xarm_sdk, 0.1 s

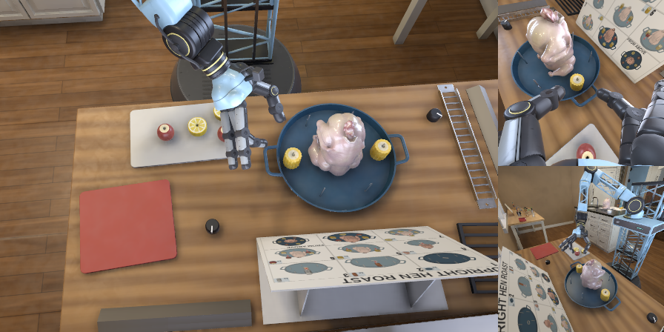R 669 33 125, 48 60 -64, 81 -58 6, 58, tips 0 -42 175, 30 125 157, 0 39 178, -30 119 162. Camera 1119 -75 949, -40 6 -92, 8 100 3
arm.set_servo_cartesian([668.6, 32.8, 125.2, 174.8, -49.8, 58.3])
arm.set_gripper_position(323)
arm.move_thumb(0.0, -41.7, 175.5)
arm.move_index(30.3, 124.7, 156.8)
arm.move_middle(0.0, 39.5, 177.8)
arm.move_ring(-30.3, 118.6, 162.4)

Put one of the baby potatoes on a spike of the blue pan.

arm.set_servo_cartesian([661.5, 23.2, 123.5, 176.2, -45.2, 52.2])
arm.set_gripper_position(326)
arm.move_thumb(0.0, -42.1, 175.5)
arm.move_index(30.3, 125.1, 156.3)
arm.move_middle(0.0, 39.8, 177.9)
arm.move_ring(-30.3, 123.6, 158.4)
